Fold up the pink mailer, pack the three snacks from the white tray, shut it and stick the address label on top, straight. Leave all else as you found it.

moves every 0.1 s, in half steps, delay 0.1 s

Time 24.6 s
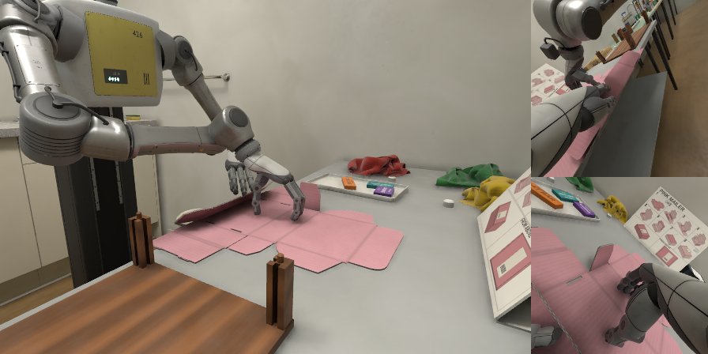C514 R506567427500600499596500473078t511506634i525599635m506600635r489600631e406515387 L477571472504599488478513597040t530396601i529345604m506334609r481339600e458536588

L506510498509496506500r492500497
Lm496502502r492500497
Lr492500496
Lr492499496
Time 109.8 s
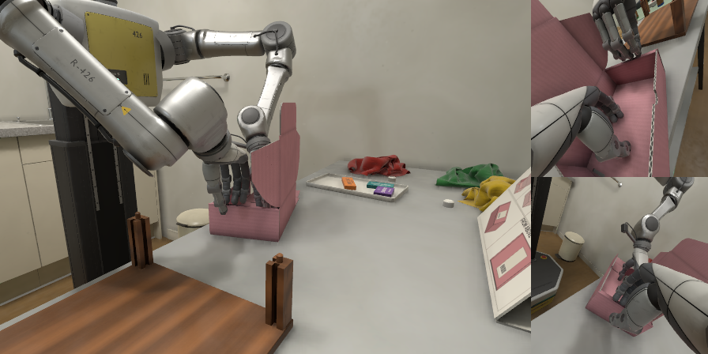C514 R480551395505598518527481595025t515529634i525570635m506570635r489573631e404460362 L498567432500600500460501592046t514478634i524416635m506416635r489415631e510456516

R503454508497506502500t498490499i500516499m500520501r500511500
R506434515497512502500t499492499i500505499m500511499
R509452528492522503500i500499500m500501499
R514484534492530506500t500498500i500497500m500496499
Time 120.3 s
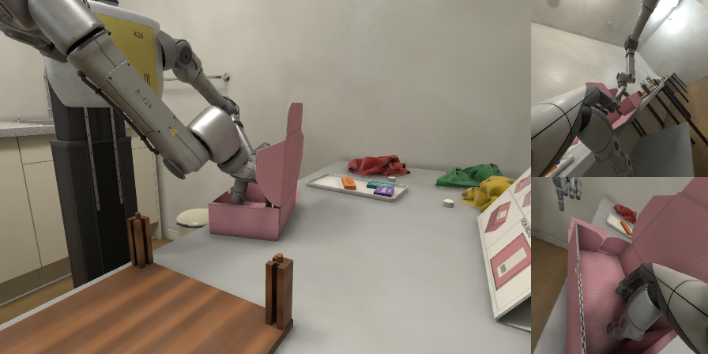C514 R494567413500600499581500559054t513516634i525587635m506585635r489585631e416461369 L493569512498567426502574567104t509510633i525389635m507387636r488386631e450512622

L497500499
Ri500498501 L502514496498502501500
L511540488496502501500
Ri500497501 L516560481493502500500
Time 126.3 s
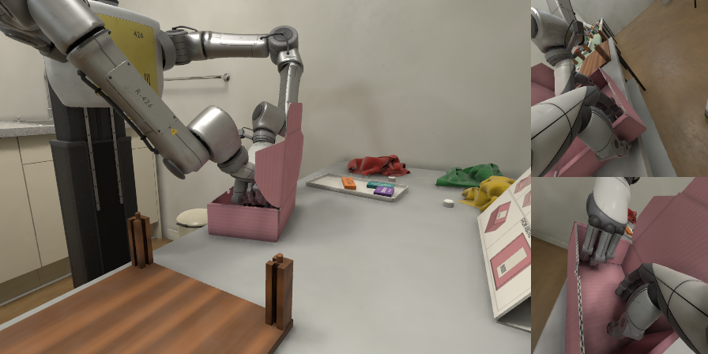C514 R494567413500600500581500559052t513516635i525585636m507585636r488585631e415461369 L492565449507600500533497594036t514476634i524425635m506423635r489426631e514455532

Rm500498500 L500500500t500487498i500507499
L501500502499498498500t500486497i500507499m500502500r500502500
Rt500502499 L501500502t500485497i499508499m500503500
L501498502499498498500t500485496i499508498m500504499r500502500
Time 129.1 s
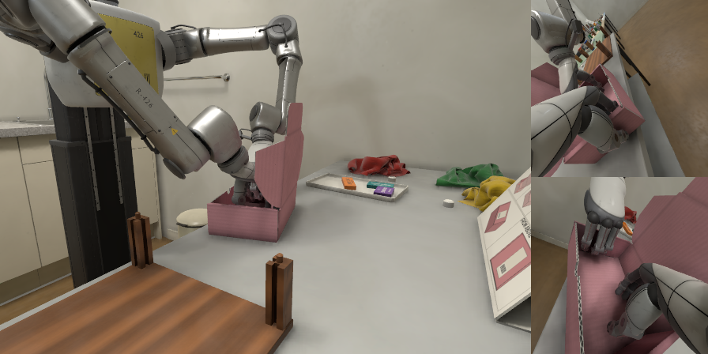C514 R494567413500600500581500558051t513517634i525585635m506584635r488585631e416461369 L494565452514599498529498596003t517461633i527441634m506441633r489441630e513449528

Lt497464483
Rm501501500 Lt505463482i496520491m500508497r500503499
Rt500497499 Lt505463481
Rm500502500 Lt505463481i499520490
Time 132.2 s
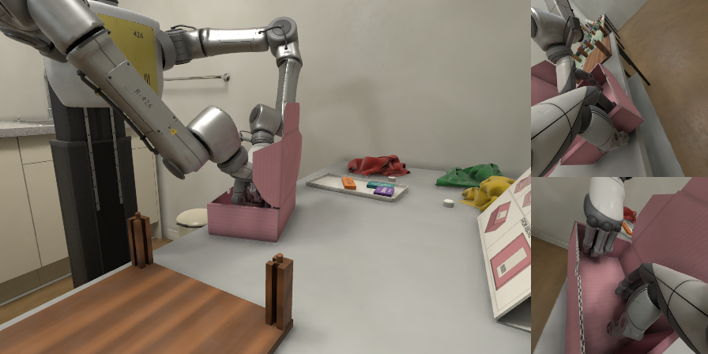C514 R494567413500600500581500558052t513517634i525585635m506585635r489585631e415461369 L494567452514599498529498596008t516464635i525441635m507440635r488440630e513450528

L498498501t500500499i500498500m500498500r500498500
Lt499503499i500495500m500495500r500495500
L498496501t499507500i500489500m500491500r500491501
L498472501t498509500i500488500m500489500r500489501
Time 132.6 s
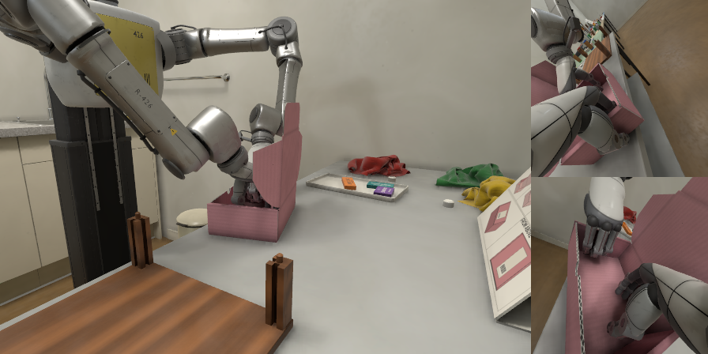C514 R494567413500600500581500558052t513517634i525585635m506585635r489585631e415461369 L494566452514599498530498596015t516466634i525436635m507436634r488435630e513449528

Ri500495500 L500422500t498510500i500488500m500488501r500488500
L506390505497496502500t498510500i500490500m500489501r500489500
L519388521491490504500t498510500i500490500m500489500r500489500
L537414543483484507500t498510500i500490500m500489500r500489500
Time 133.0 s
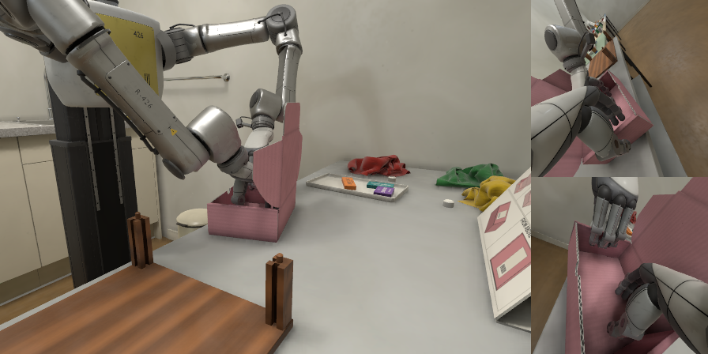C514 R494567413500600500581500558052t513517634i525585635m506585635r489585631e415461369 L495550453514599497528500596043t514479634i525420635m507420635r488420631e512435537

Rm501500500 L557454565474476511500i500493500
L569486579469470514500
L573498581467470513500t500501500
L565498574471472510500
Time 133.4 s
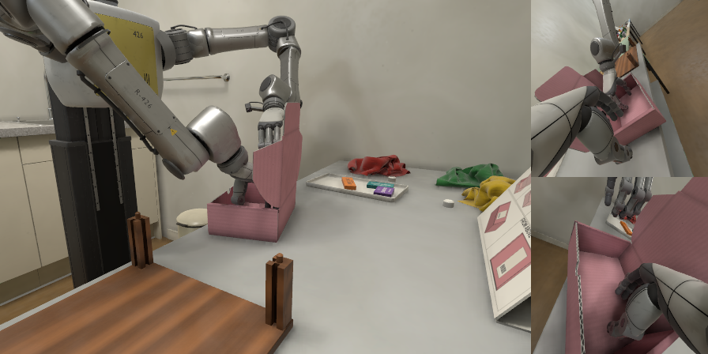C514 R494567413500600500581500558052t513517634i525585635m507584635r489585631e415461369 L506541465508598480510519598059t512487634i525412635m507411635r488411631e511452575

Rt500502499 L563498566472472509500
Ri500495500 L568502538472470509500
Rr499502499 L578506507474470508500
Rt500499500 L567508464485476506500
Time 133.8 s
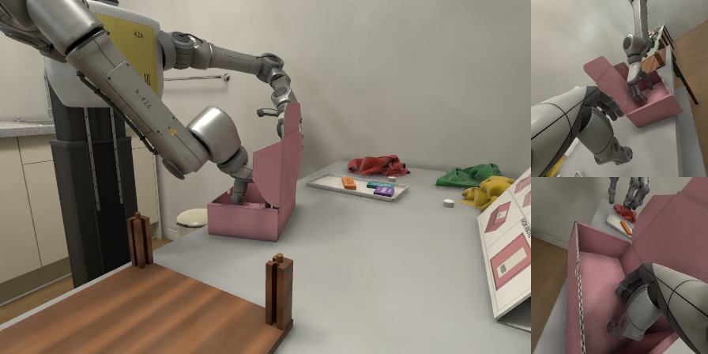C514 R494567413501600500581500558050t513518633i524585635m507584635r488585631e415461369 L520540475507592463489538592060t512487634i525412635m507411635r488411631e499476596

Ri501495500m499501501 L553508432494482502500
L528504442499490498500
Rt500498501i501495500r500503500 L509504474
hold
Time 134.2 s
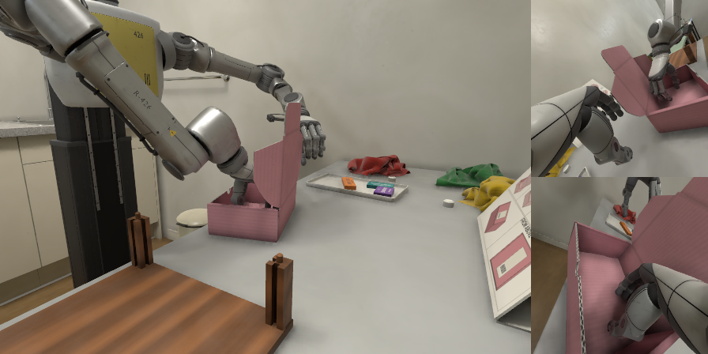C514 R494567413501600500581499558050t513518633i524585635m507584635r488585631e415461369 L529541465509591459479542588060t512487634i525412635m507411635r488411631e504478587

Rr500503501
hold
hold
Rt500497500m500502500
Ri501497500r500500499 L499500498
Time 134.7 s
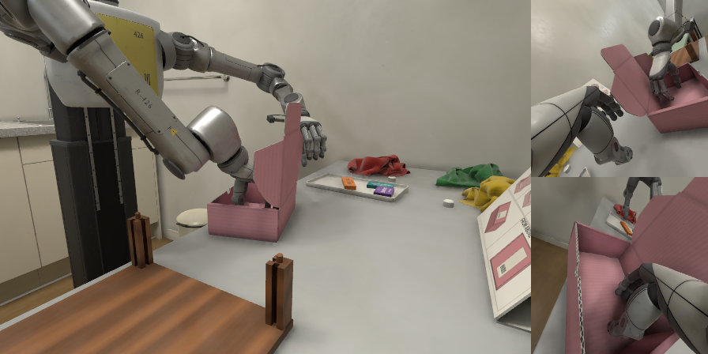C514 R494567413500600500581500558050t513518634i525584635m506584635r489586631e415461369 L530541465510591459479542588060t512487634i525412635m507411635r488411631e504478587

Rm500503500
Rt499497501m500502501r500499500
hold
hold
Rt499496500i500498500 L470498499
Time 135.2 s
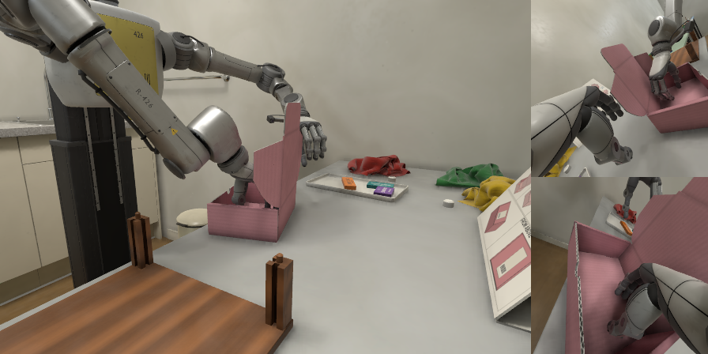C514 R494567413500600499581500558050t513518634i525583635m506585635r489585631e416460369 L530541465510591459479542588060t512487634i525412635m507411635r488411631e504478587

Rr499501500 L441496502
L428496501
Rt499496500 L429498495i500499500
Ri500499501 L433500480
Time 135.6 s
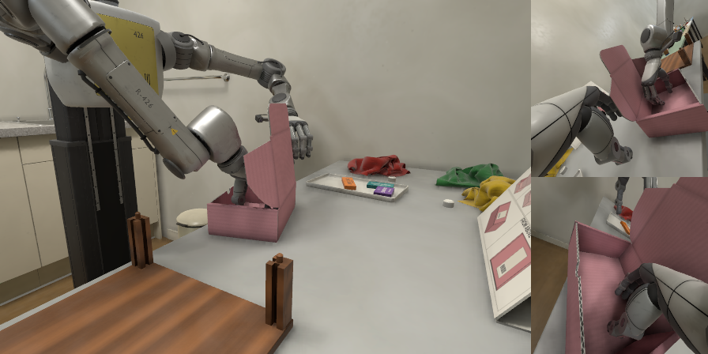C514 R494567413500600499581500559051t513518634i525583635m506585635r489584631e415461369 L517541465510591459478542588059t512487634i524412635m507411635r488411631e505472587

Rt499496500 L439500464
L451500446i502498501
Rr498503500 L462500441i502497501
Ri501500500 L479498459i503496501
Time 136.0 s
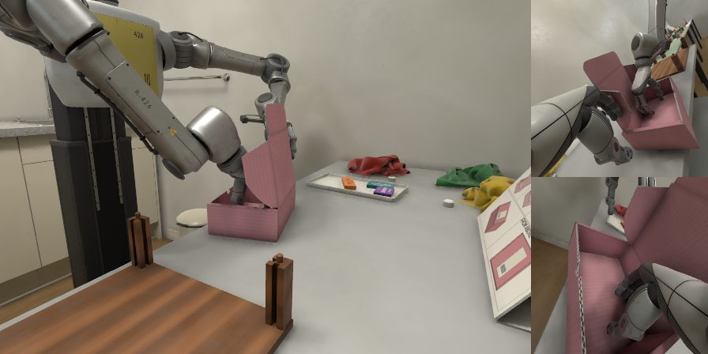C514 R494567413501600500581500559053t513515634i525583636m506585636r489584631e415461369 L507541456510591459478542588058t512487634i525411636m506415635r488411631e509470577

Rt500499500m501500500r498503500 L489498484i500499500
Ri501501500 L486500512i499501499m500496500
Rt500501500r499502500 L474500533500500500500
L468500541m500496501
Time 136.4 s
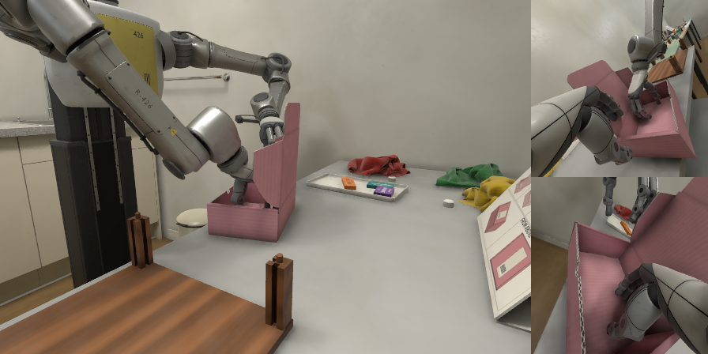C514 R494567413500600500581500559053t513515634i525583635m507585635r488586631e415461369 L503541458510591459478542588060t512487634i525412635m506412635r488411631e509470578

Ri501501500 L469500540
Rt500501500r499501500 L481500525
Ri500501501m500499501 L491502508m501500500
Rt500501500r499500500 Lm500502499
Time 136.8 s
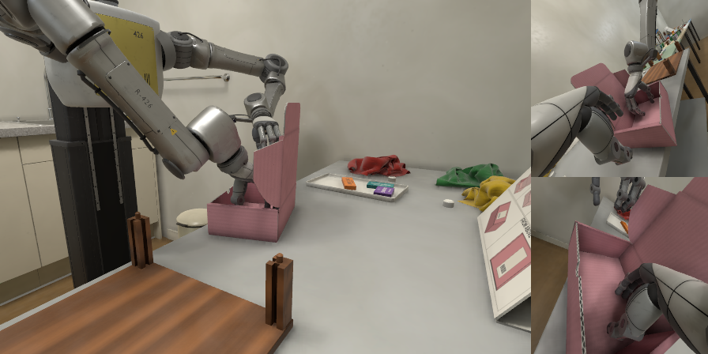C514 R494567413500600499581500559053t513515634i525584635m507586635r488587631e415461369 L499541463510591459478542588061t512487634i525412635m507409636r488411631e507470583

Rt500502500
Ri501502500
hold
Rt500502500m500498500r499500500 L500500500
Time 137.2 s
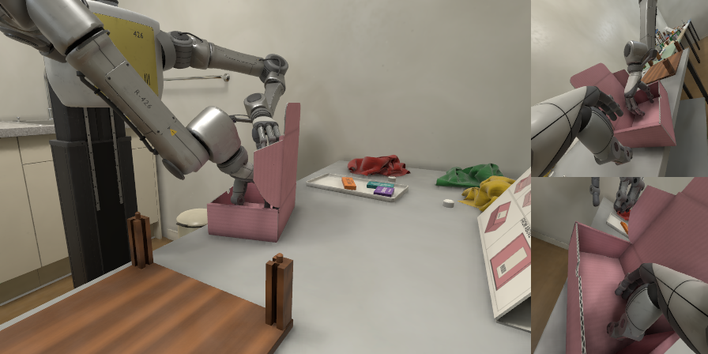C514 R494567413501600500581500559053t513516634i525584635m507586635r488586631e415461369 L499541463510591459478542588060t512487634i525412635m506411635r488411631e507470583

Rt500503500m500498501r500499500
Ri500502501 L500500500
hold
Rm500498501
Rt500502500
L498500497504506499500t501497500i500503500m500503500r500503500
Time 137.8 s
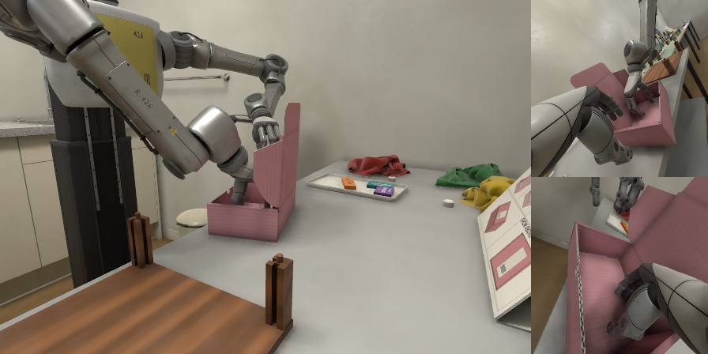C514 R494567413500600500581500559052t513517634i525584636m507585636r488585631e415461369 L499541464510591459478542588060t512487634i525412635m506411635r488411631e506470583

L496504491510516500500t501493500i500507500m500507500r500507500
Ri499502500m500498500 L494506485514524500500t502490500i500510500m500509500r500510500
L493508483516526501500t502489500i500511500m500510500r500510500
Rr500501500 L492508481516526501500t502490500i500511500m500510500r500510500
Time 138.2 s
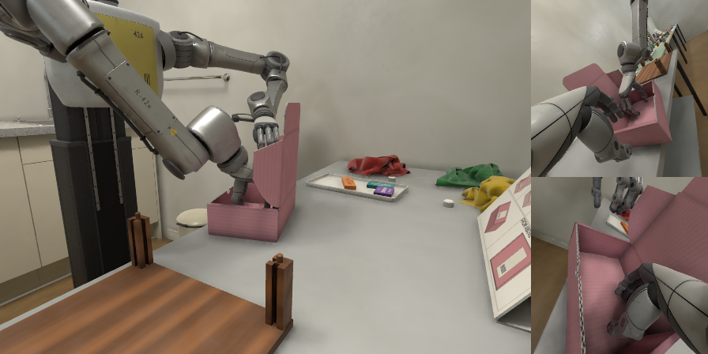C514 R494567413500600500581500559052t513517634i525584636m506585635r488585631e415461369 L498543462506593465490536593043t514479634i525420635m506419635r488420631e509466578

Ri499502500m500497500 L490508482517526500500t501491500i500504500m500506500r500505500
L491506484516526499500t500497500i500504500m500505500r500505500
L493506483516528501500t500497500i500503500m500504500
L494512485514524500500t500498499i500502500m500501500r500502500
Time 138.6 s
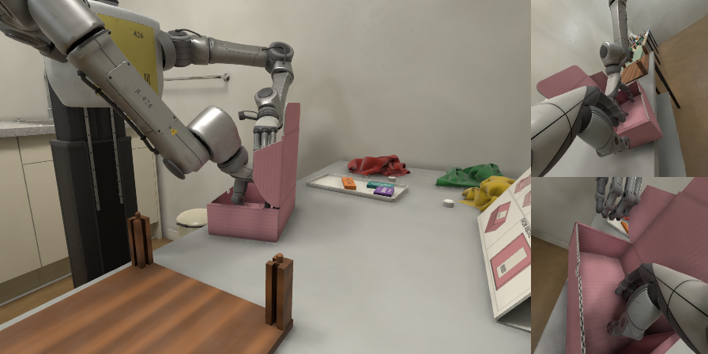C514 R494567413500600500581500559052t513517634i525585635m506585635r488585631e415461369 L496545459499597475508525597026t515470634i525428635m506428635r488429631e512459568

L494520487513520501500t500499500m500501500
Rr500501499 L494520492510514500500t500499500
Rm500496501 Lt500495499i500503499m500502499
Ri500501501 L499504498t500501500i501500500m500499500
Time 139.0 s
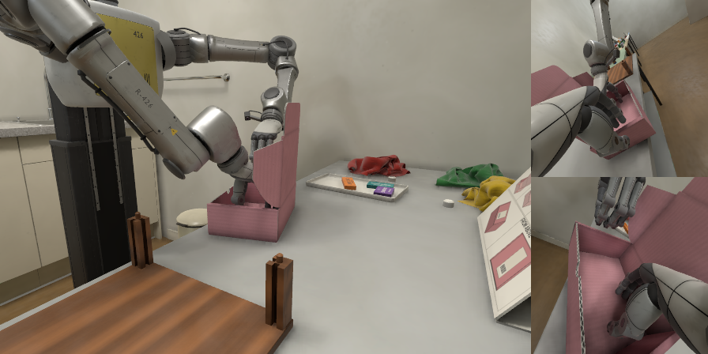C514 R494567413500600500581500559052t513517634i525585635m506585635r489584631e415461369 L495548457496599483521517596022t515468634i525430635m506430635r488430631e514457561

Rr500502500 L500510500t500497499i500502500m500501500
L499518498t500502501i500499501m500500501
Rt500501500i500501500r500502501 L499520498t500498500i499500500
Rm500496500 L499518498t500502501i500499500
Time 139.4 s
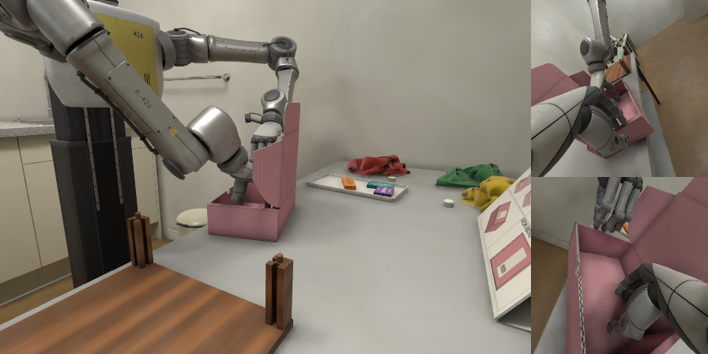C514 R494567413501600500581500559051t513518634i524585636m506585636r489585631e415461369 L495551457496599483521517596020t516467634i525431635m506430635r488430631e514459561

L499526503
L499528503
Li500498501
Rt500500499i501500500r500499500
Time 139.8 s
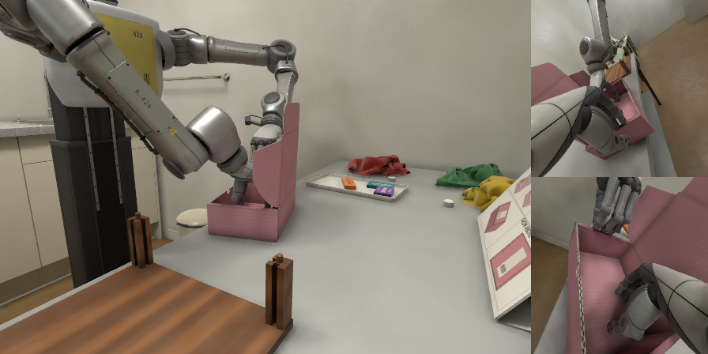C514 R494567413501600500581500559051t513518634i524585635m506585635r489586632e415461369 L495551456497598482521519596021t515468634i525432635m506431633r488430631e514461561

Rt500500499
Rt500499500r499499500 Li500498501m501498504
Li500497501
hold
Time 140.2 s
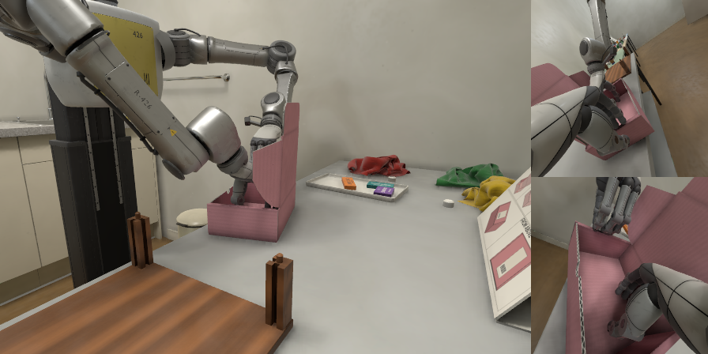C514 R494567413501600500581499559051t513518634i525585635m507585635r489585632e415461369 L495551456497598481521519596021t515468634i525431635m507431633r488430631e514462561

L499510498507500500500t499503500i501494502m500494505r500497500
L497488488514502500500i501493501m500493505
L492488478518504498500
Ri501500501m500497500 L491506472519506496500i500500499
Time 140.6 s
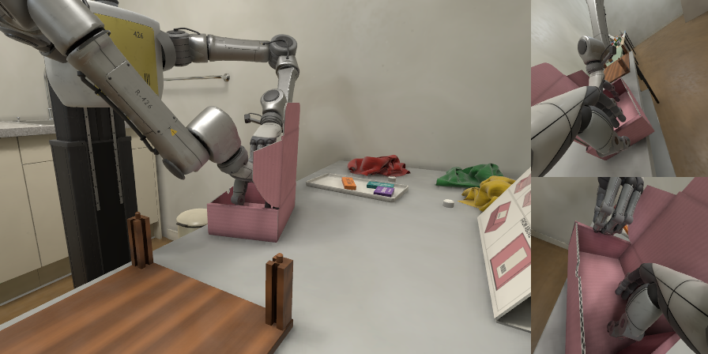C514 R494567413501600500581500559051t513517634i525584635m507584635r489585632e415461369 L495550455497599488522512597030t515471634i525425636m507425638r488427631e515453553

Rt500499501 L492530478515504497500i499502499m500501498
L496546491m500502498
Rm500499500r499501499 L497542499m500502498
Ri500499500m500502500 L499522503i500501500
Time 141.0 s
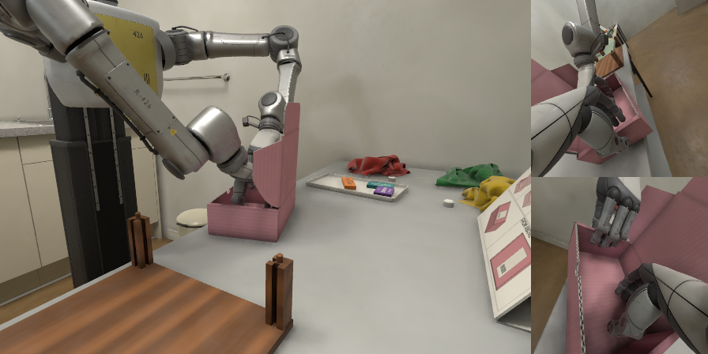C514 R494567413500600500581500559049t513519634i525586636m507581635r489585631e415461369 L494557452498600495524505597029t515471634i525427635m507426636r488427631e515453545

Rt500497500m500503500
Ri500499500
Rt499496500i500498500
R494512499t499494500i500500501m500504500r500505500 Lt501496500i500503500m500504500r500503500
R494502499t499493500r500505501 Lt501495500i500504500m500505500r500505500
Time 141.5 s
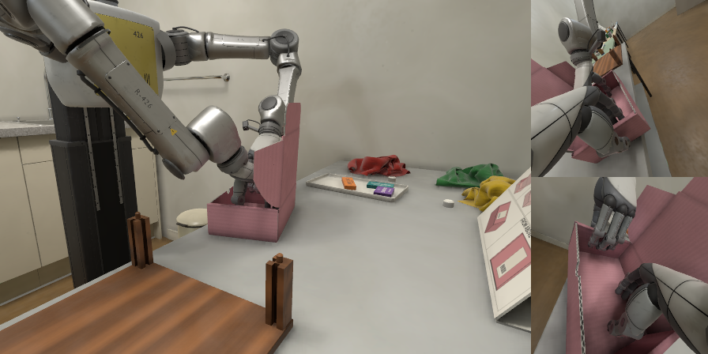C514 R494567413500600500581500559050t513518634i525586635m507584635r488584631e415461369 L494559452498600495524506597028t515471634i525427635m507427635r488427631e515455545

R494482499t499494500r500505501 Lt501495500i500504500m500505500
R496450501t500500499i500500499 Lt501495500i500504500m500505500r500505500
R498424501t500502500m500499500r500501500 Lt501496500i500504500m500505500r500505500
R497414502t500503500r500498500 Lt501496500i500505500m500505500r500505500
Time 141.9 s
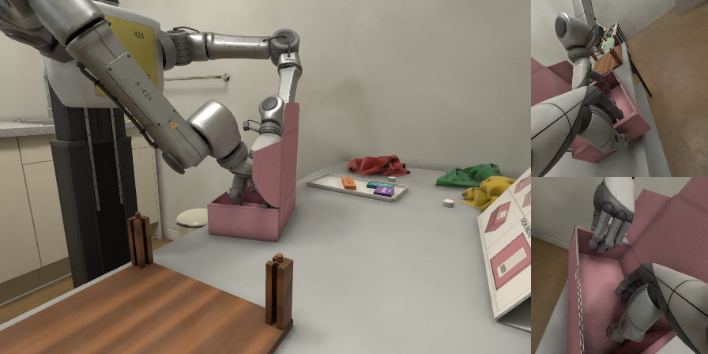C514 R494561413499600499581501559058t512513634i525586636m507587635r488589632e415451369 L495559452498600495524506597015t516464634i525433635m507434635r488433631e515455545

R497416502 Lt501496500i500505500m500505500r500505500
R497418499 Lt501495500i500505500m500505500r500505500
R499438498 Lt500500499i500505500m500501500r500505500
R500468500 Lt500498499i500502500m500502499r500501500
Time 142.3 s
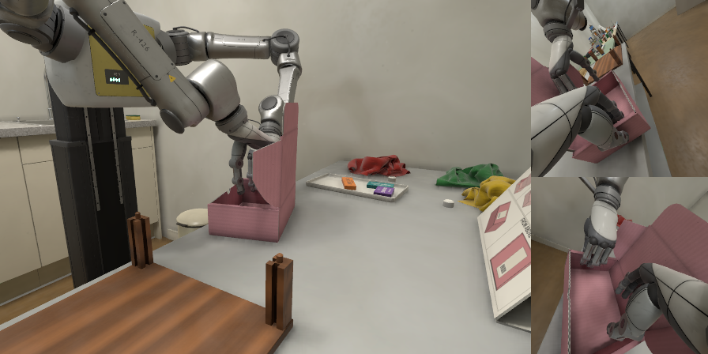C514 R494543413499600499581501559056t513515634i525587635m507586635r488588632e414436370 L494558452498600495524506597007t516462635i525438636m507439636r488439632e515455545

R498492501 Lt501488496i499504498m500504498r500502499
Lt502479493i499507496m499506497r500502499
Lt503474490i498511495m499507496r500503499
Lt503476491m499507497
